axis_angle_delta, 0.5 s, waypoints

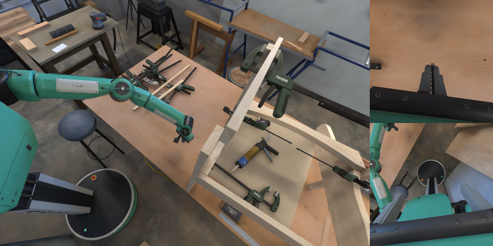R 417 -82 955, 0 0 -100, 0 -100 0, 110. L 741 229 102, -4 -3 -100, -61 79 0, 3. Camera 653 -204 1092, 10 49 -86, 99 -11 5

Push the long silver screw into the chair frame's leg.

right position: -0.1 -0.1 0.0; rotation: -0.09 -0.99 0.05 0.1
left position: -7.0 -17.1 7.3; rotation: 0.50 -0.80 0.34 32.1; gripper: 0.0
